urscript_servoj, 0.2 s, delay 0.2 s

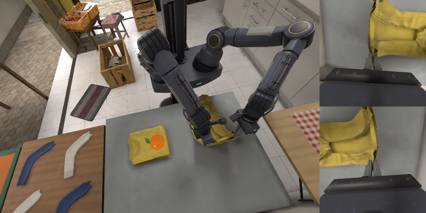R joints -22 50 -9 89 -6 34 -71, 546 -27 154, 17 21 -96, 99 0 17, 4. L joints 30 58 55 93 -69 57 -42, 546 126 154, 17 -21 -96, -98 0 -17, 4. Torso joints 572. Base. Camera 757 -206 911, -53 -1 -85, 20 97 -14
servoj([-0.3890, 0.8794, -0.1612, 1.5523, -0.0982, 0.5925, -1.2474]) # right
rq_move(246) # right
servoj([0.5235, 1.0153, 0.9555, 1.6266, -1.2034, 1.0012, -0.7380]) # left
rq_move(246) # left
set_torso([0.572])
set_base([0.000, 0.000, 0.0000])

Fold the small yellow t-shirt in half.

servoj([-0.3943, 0.8719, -0.1633, 1.5642, -0.0993, 0.5860, -1.2438]) # right
rq_move(250) # right
servoj([0.5265, 1.0085, 0.9569, 1.6380, -1.2061, 0.9968, -0.7312]) # left
rq_move(253) # left
set_base([-0.013, 0.000, 0.0001])
